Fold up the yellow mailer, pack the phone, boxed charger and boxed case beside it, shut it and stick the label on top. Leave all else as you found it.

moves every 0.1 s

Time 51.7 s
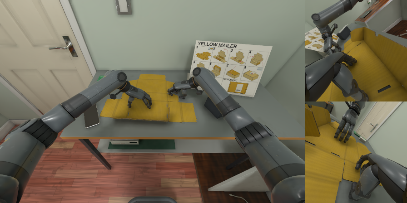C546 R544637390487599505409486540024t517519608i526574609m506544575r487540567e586590295 L485633369504600501400504497096t517509622i529394623m506392624r482393621e415584295 E500547

hold
Lm500516503
R499500501
R498500500
hold
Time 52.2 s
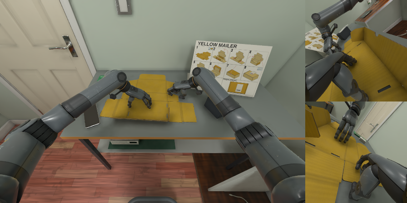C546 R544637390487599505409486540024t517519608i526574609m506544575r487540567e586590295 L485633369504600501400504497096t517509622i529394623m506393625r482393621e415584295 E500547

R500501501
hold
Lt496498500
hold
R500502502
R500504502
R499505501
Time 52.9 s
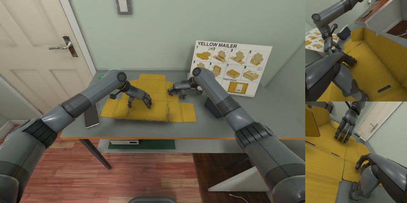C546 R544637390487599505409486540024t517519608i526574609m506544575r487540567e586590295 L485633369504600501400504497096t517509622i529394623m506393625r482393621e415584295 E500547

R499505501
R500501501
Lt497498500
Lt500499500m500515502
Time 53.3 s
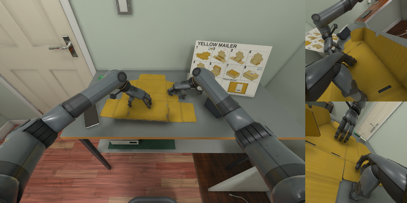C546 R544637390487599505409486540024t517519608i526574609m506544575r487540567e586590295 L485633369504600501400504498096t514508622i529394623m506394625r482393621e415584295 E500547

hold
Lt502500501m500514502
hold
Lt503499501
R499501501t501500499 L497510499499501504500
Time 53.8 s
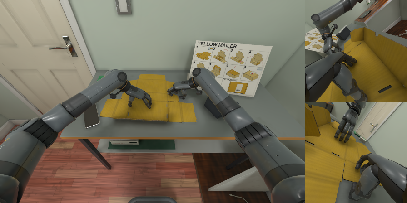C546 R544637390487599505409486540024t517519608i526574609m506544575r487540567e586590295 L485633369503600501400503498096t515508622i529394623m506394625r482393621e415584295 E500547

L501513499499502504500t503500500
L505516498498503504500m500512502
L506518498498504504500t502499500m500510502
R500502502500500500500t500500501 L505519497498504504500m500507502
